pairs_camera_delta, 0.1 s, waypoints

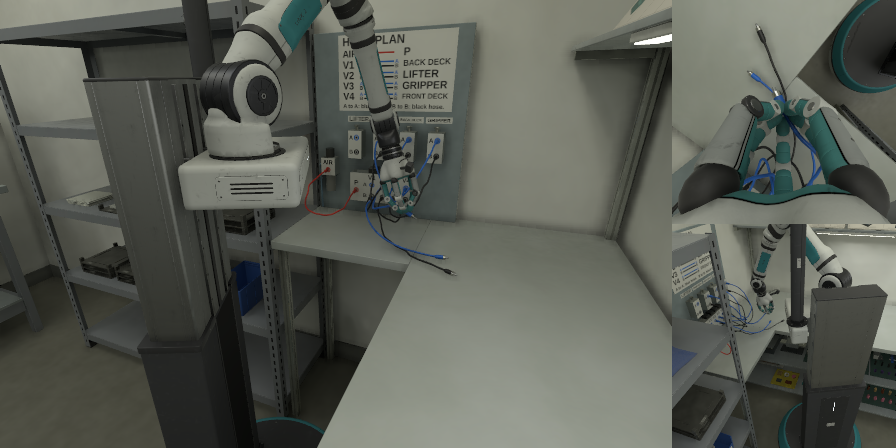R 205 -48 1078, 27 95 16, -72 9 69, 10, tips 0 -12 146, 10 -3 145, 10 10 147, -9 10 147, -10 -3 146. Base. Camera 530, -2 -93 -37

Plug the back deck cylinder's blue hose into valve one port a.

position x=-34 y=-36 z=+9 rotation rx=-3.2 ry=-13.9 rz=-8.3 grip=-10 thumb thumb_x=+0 thumb_y=+1 thumb_z=+0 index index_x=+0 index_y=-1 index_z=+0 middle middle_x=-3 middle_y=-1 middle_z=-2 ring ring_x=+3 ring_y=-2 ring_z=-2 little little_x=+1 little_y=+0 little_z=+0 | base forward=+0 left=+0 turn_left=+0.0
